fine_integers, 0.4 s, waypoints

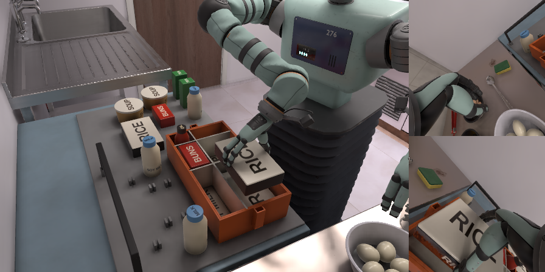R 472 91 151, 4 -1 -100, 96 -26 4, 81, tips 12 -18 99, 18 95 101, 3 95 102. L 459 403 250, 0 0 -100, -100 -9 0, 19, tips 13 -23 105, 18 -55 105, 3 -56 105. Base. Camera 937 476 649, -52 -62 -59, -77 64 0
47225,9136,15125,24636,18889,380,8060,1220,-1789,9938,1764,9514,10066,330,9451,10216,45922,40319,25036,-23164,21210,-36,1930,1255,-2342,10479,1766,-5515,10547,288,-5550,10485,0,0,0

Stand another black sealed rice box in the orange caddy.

46893,9891,13914,24571,18869,489,8060,1236,842,10578,1672,7466,10586,352,8480,10357,45911,40302,25042,-23163,21213,-39,1947,1253,-2352,10479,1768,-5509,10548,289,-5556,10482,-16,14,9
